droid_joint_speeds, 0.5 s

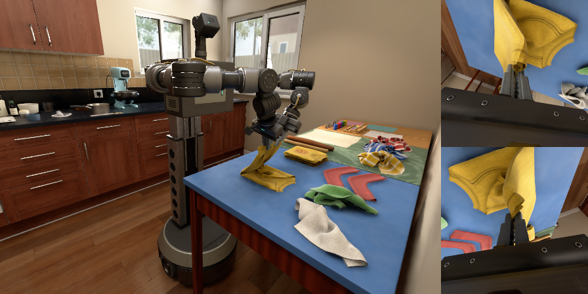R joints 90 19 -90 89 -69 19 76, 517 -29 996, -18 42 -89, -98 -1 20, 4. L joints 89 20 -88 90 -71 18 76, 517 35 996, -18 -43 -89, 98 1 -20, 4. Torso joints 765. Base. Camera 961 -724 1266, -68 66 -33, 69 72 2

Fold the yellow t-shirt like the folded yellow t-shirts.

[0.02, -0.48, -0.62, -1.18, 0.00, 0.88, -0.58, 1.00, 0.05, -0.46, -0.64, -1.16, 0.04, 0.87, -0.58, 1.00, 0.005, 0.000, 0.000, 0.000]
